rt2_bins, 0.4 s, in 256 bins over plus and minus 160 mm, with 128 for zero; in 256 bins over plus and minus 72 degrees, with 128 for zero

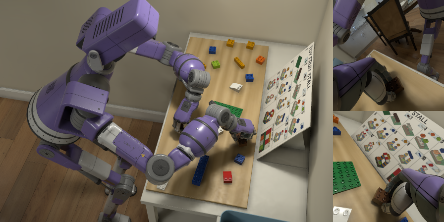R 623 -70 51, 0 -1 -100, 95 30 0, 25, tips 15 26 124, 24 67 126, 6 67 125, -10 41 58. L 387 -16 34, 0 0 -100, 48 88 0, 25, tips 15 -27 124, 24 -67 125, 7 -67 125, -10 -41 58. Base. Camera 507 -1076 1498, -10 61 -79, 99 10 -5

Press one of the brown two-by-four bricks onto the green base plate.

0 108 174 134 128 128 181 227 129 128 128 128 128 128 128 128 128 128 128 128 128 128 128 128 128 128 227 128 128 128 128 128 128 128 128 128 128 127 127 128 128 128
